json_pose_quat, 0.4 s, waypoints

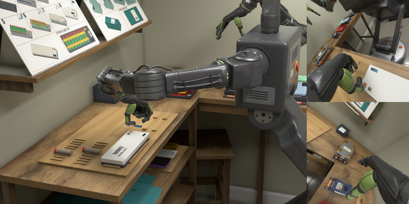R 267 -381 266, 0 0 -100, 100 0 0, 96, tips 15 -12 123, 21 106 124, 4 106 125, -13 107 122, -28 104 102. L 431 210 56, -1 1 -100, 51 86 0, 17, tips 17 -23 106, 18 -66 108, 6 -44 74, -10 -40 66, -22 -39 59. Base. Camera -307 1585 721, 41 -84 -35, -90 -43 -3
{"right": {"position": [0.267, -0.381, 0.266], "rotation": [0.001, -0.707, -0.707, 0.000], "gripper": 0.096, "thumb": [0.015, -0.012, 0.123], "index": [0.021, 0.106, 0.124], "middle": [0.004, 0.106, 0.125], "ring": [-0.013, 0.107, 0.122], "little": [-0.028, 0.104, 0.102]}, "left": {"position": [0.431, 0.210, 0.056], "rotation": [0.005, -0.263, -0.965, -0.002], "gripper": 0.017, "thumb": [0.017, -0.023, 0.106], "index": [0.018, -0.066, 0.108], "middle": [0.006, -0.044, 0.074], "ring": [-0.010, -0.040, 0.066], "little": [-0.022, -0.039, 0.059]}, "base": [0.000, 0.000, 0.000]}

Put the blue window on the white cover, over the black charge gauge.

{"right": {"position": [0.267, -0.381, 0.267]}, "left": {"position": [0.457, 0.163, 0.051], "rotation": [0.000, -0.091, -0.996, -0.001], "gripper": 0.011, "thumb": [0.017, -0.028, 0.106], "index": [0.018, -0.063, 0.107], "middle": [0.006, -0.044, 0.073], "ring": [-0.010, -0.040, 0.065], "little": [-0.021, -0.039, 0.058]}}
